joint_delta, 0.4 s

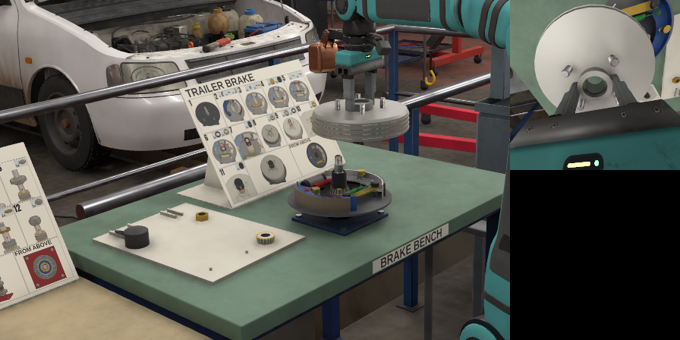R joints 31 -12 104 0 88 -16, 467 -242 1028, 0 0 -100, 26 97 0, 58. Camera -313 1446 1466, 51 -81 -30, -85 -52 -5

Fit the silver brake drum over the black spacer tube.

R388453534500514607490
